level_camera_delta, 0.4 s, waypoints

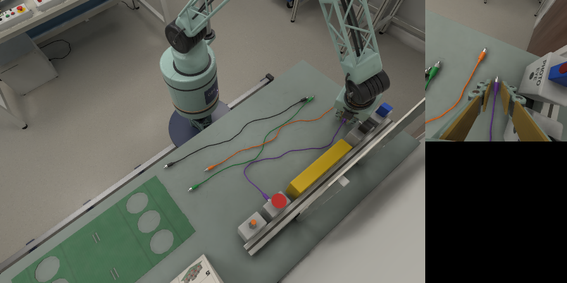R 484 924 581, 24 94 26, 80 -3 -60, 26. Base. Camera 953, -7 88 47, 100 8 0

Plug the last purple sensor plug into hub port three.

R500501500500500500474 B500500500
